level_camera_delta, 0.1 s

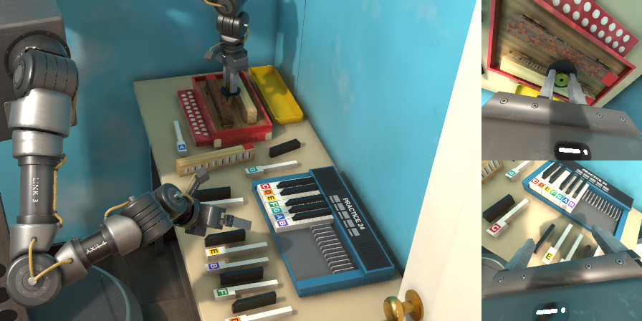R 5 1108 1161, 62 63 46, 76 -36 -53, 110. L 9 1118 1746, 0 100 0, -52 0 85, 25. Base. Camera 1223, 2 62 78, 100 -4 0

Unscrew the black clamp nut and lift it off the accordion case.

R500500500 L500499500500500500511 B500500500
